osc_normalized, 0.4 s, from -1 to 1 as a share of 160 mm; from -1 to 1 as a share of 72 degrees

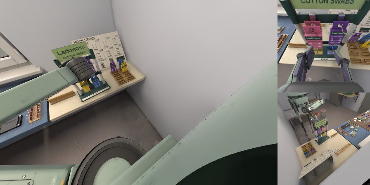R 751 -13 226, 76 4 -64, 6 -100 1, 63. Base. Camera 219 -42 591, 53 -35 -77, -56 -83 0

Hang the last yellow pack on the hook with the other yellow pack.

[0.120, -0.549, -0.194, 0.000, -0.001, -0.011, -0.05, 0.000, 0.000, 0.000]
